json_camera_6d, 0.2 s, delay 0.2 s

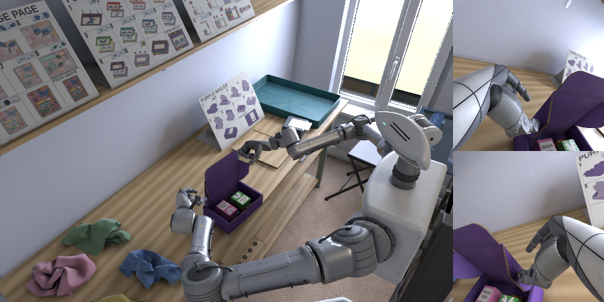R 73 47 1568, -58 80 -19, -75 -42 51, 23, tips 14 24 134, 17 78 135, 7 47 80, -11 44 71. L -107 176 1408, 57 -2 82, 75 42 -51, 23, tips 14 -23 134, 16 -78 135, 7 -47 80, -11 -43 71. Base. Camera 1172, -1 -78 -62
{"right": {"position": [0.073, 0.047, 1.568], "rotation": [-0.327, -0.433, -0.840, -0.750, -0.423, 0.509], "gripper": 0.023, "thumb": [0.014, 0.024, 0.134], "index": [0.017, 0.078, 0.135], "middle": [0.007, 0.047, 0.080], "ring": [-0.011, 0.044, 0.071]}, "left": {"position": [-0.107, 0.176, 1.408], "rotation": [0.338, -0.907, -0.253, 0.750, 0.422, -0.509], "gripper": 0.023, "thumb": [0.014, -0.023, 0.134], "index": [0.016, -0.078, 0.135], "middle": [0.007, -0.047, 0.080], "ring": [-0.011, -0.043, 0.071]}, "base": [0.000, 0.000, 0.000]}

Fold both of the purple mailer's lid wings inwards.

{"right": {"position": [0.053, 0.067, 1.542], "rotation": [-0.325, -0.438, -0.838, -0.741, -0.433, 0.513], "gripper": 0.023, "thumb": [0.014, 0.024, 0.135], "index": [0.017, 0.078, 0.135], "middle": [0.007, 0.047, 0.080], "ring": [-0.011, 0.044, 0.071]}, "left": {"position": [-0.079, 0.159, 1.429], "rotation": [0.348, -0.900, -0.261, 0.744, 0.435, -0.507], "gripper": 0.023, "thumb": [0.014, -0.023, 0.134], "index": [0.017, -0.079, 0.135], "middle": [0.007, -0.047, 0.080], "ring": [-0.011, -0.043, 0.071]}, "base": [0.000, 0.000, 0.000]}
